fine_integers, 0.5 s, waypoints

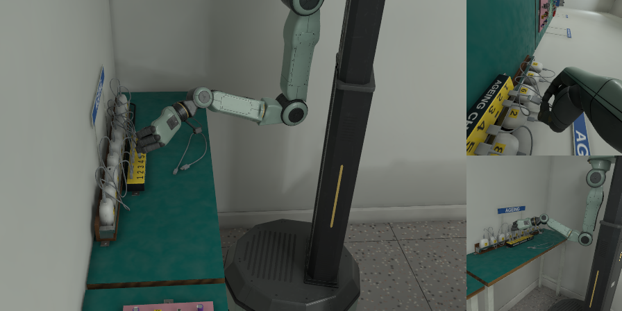R 543 313 140, 87 18 -47, -14 98 13, 0, tips 22 48 129, 25 65 131, 8 54 76, -13 51 67. Base. Camera 44 1732 1114, 11 -82 -56, -99 -15 4
54305,31337,13993,-675,20620,2171,0,2211,4781,12877,2494,6493,13114,800,5423,7570,-1336,5132,6729,0,0,0

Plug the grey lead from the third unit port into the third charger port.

56949,29588,14157,-1437,18426,2174,0,2323,5233,12626,2626,6044,12868,800,5427,7651,-1337,5137,6766,15,0,-1
